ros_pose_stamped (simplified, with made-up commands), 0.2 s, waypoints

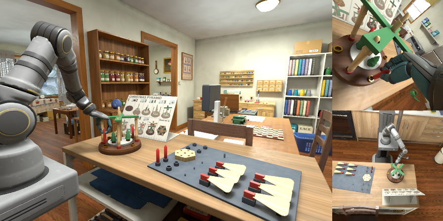R 451 140 953, 2 -3 -100, 69 -72 3, 6, tips 13 30 104, 20 49 105, 5 49 105. Base. Camera -78 -561 1190, 84 53 -16, 53 -85 0
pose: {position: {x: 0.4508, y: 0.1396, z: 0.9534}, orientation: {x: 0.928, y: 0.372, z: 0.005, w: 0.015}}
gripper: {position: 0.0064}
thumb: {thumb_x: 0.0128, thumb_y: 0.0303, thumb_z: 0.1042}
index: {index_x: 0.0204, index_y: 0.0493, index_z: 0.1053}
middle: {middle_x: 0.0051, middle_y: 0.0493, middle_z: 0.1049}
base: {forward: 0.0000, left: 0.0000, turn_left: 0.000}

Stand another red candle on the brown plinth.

pose: {position: {x: 0.4501, y: 0.1394, z: 0.9488}, orientation: {x: 0.928, y: 0.372, z: 0.005, w: 0.015}}
gripper: {position: 0.0000}
thumb: {thumb_x: 0.0136, thumb_y: 0.0405, thumb_z: 0.1012}
index: {index_x: 0.0192, index_y: 0.0445, index_z: 0.1037}
middle: {middle_x: 0.0052, middle_y: 0.0445, middle_z: 0.1030}
